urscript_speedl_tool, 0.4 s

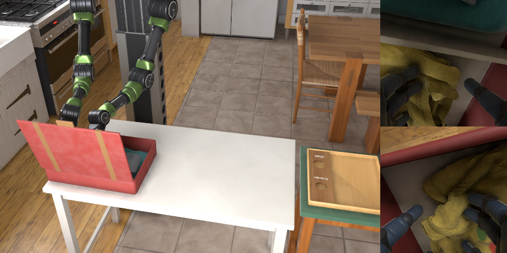R -570 1192 1479, 7 98 -19, 35 16 92, 58, tips 0 -37 145, 12 41 146, -12 36 146. L -470 1193 1441, -17 98 -13, -9 -15 -99, 59, tips 0 37 145, 12 -41 146, -12 -36 147. Base. Camera 1232, -1 56 83, 100 1 0

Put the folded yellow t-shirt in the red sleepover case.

speedl(in_tool([0.000, -0.006, 0.000, 0.04, 0.00, -0.01]), a=5) # right
rq_move(139) # right
set_thumb([0.000, 0.000, 0.000]) # right
set_index([0.000, -0.007, 0.002]) # right
set_middle([0.000, 0.000, 0.000]) # right
speedl(in_tool([-0.001, 0.006, 0.001, -0.04, -0.01, 0.00]), a=5) # left
rq_move(139) # left
set_thumb([0.000, 0.000, 0.000]) # left
set_index([0.000, 0.008, 0.000]) # left
set_middle([0.000, 0.000, 0.000]) # left
set_base([0.000, 0.000, 0.000])
